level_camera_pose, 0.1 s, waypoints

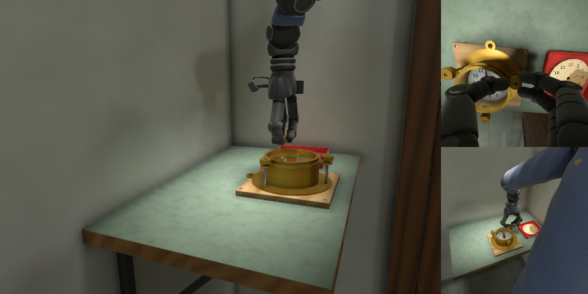R 150 189 812, 0 100 0, 40 0 92, 14, tips 0 -20 159, 15 17 160, -15 16 160. Base. Camera 279, -1 23 97, 100 3 0
R537547453500600500540500592014t500500500i500500500m500500500 B500500500

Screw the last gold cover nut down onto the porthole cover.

R538548453500600499541501591001t500504498i500495498m500498499
